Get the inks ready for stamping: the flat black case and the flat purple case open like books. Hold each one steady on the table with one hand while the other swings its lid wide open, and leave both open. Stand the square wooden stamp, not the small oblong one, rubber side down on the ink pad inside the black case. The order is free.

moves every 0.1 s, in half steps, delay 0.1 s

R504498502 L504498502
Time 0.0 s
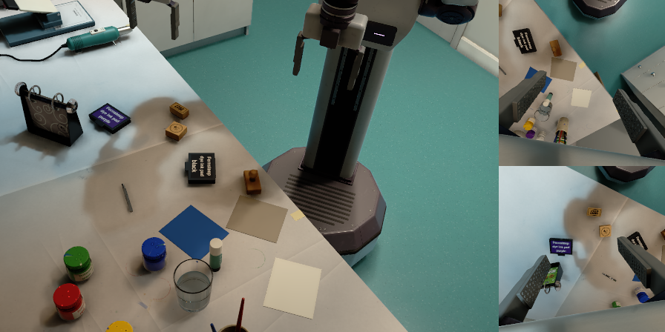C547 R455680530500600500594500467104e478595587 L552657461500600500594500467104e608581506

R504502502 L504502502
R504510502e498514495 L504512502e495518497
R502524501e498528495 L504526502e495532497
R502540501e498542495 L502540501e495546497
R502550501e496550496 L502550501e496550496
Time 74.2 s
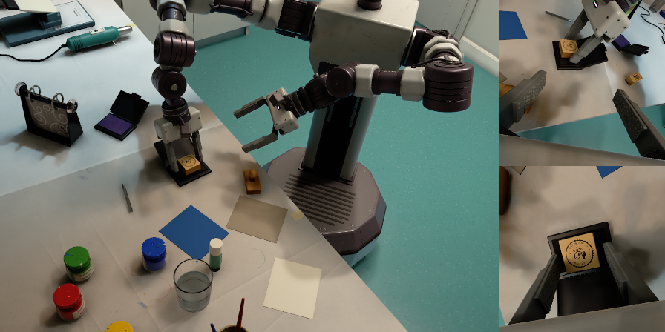C547 R480744475520594473419500441063e465665555 L512724490417554490479485597104e620659466

R502444501 L527422504
R500428504 L526428506
R499418506 L521446503
R498408508 L512470504
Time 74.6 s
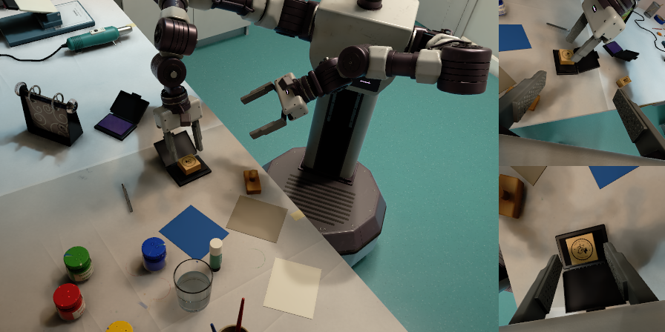C547 R480733476520594472419500441063e466661556 L517712491417554490479485597104e626650468

R496410507
R497422505e521456497
R499444506
R500468504
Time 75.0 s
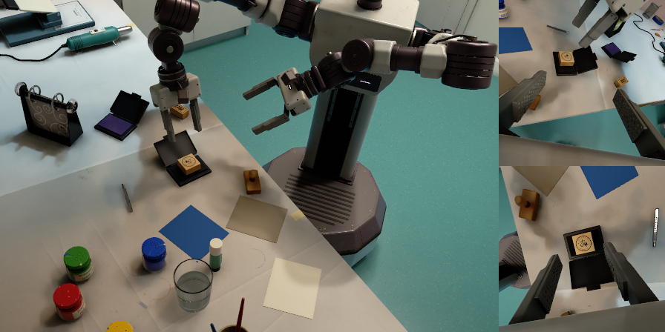C547 R479717477520594473419500441063e470651558 L517709491417554490479485597104e628647469

hold
hold
hold
hold
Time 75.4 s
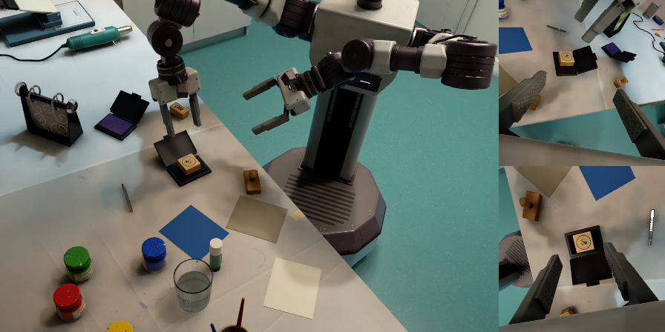C547 R479716477520594473419500441063e470651558 L517710491417554490479485597104e628648469

hold
hold
hold
L502498501
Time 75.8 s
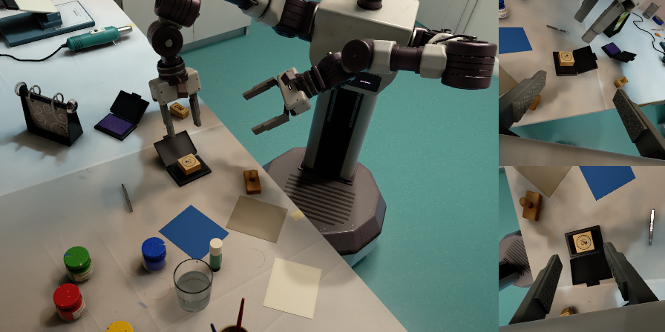C547 R479716477520594473419500441063e470651558 L517710491417554490479485597104e628648469

hold
R504498502
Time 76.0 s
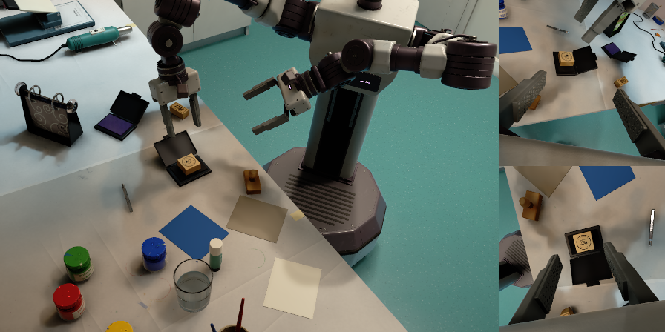C547 R479716477520594473419500441063e470651558 L517710491417554490479485597104e628648469

done
